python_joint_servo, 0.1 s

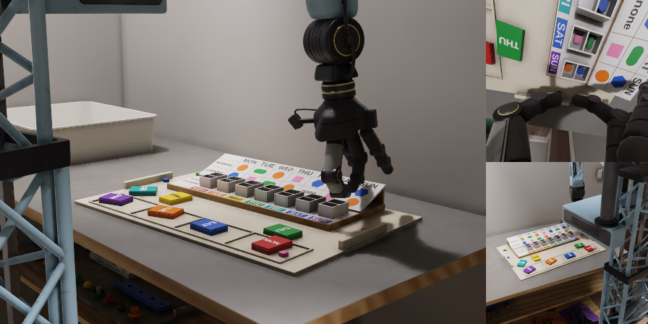R joints 14 58 -5 119 9 -4 -32, 569 -188 876, 8 -11 -99, 99 11 7, 15, tips 0 -20 158, 30 125 157, 0 18 160, -30 125 157. Torso joints 742. Camera -505 -773 1199, 77 60 -22, 61 -79 0
arm.servo_j([0.243, 1.018, -0.079, 2.081, 0.165, -0.067, -0.558])
arm.gripper.move(0.015)
arm.move_thumb(0.000, -0.020, 0.158)
arm.move_index(0.030, 0.125, 0.157)
arm.move_middle(0.000, 0.018, 0.160)
arm.move_ring(-0.030, 0.125, 0.157)
torso.move(0.742)

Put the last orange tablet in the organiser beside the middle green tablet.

arm.servo_j([0.191, 1.067, -0.158, 2.044, 0.320, -0.057, -0.411])
arm.gripper.move(0.014)
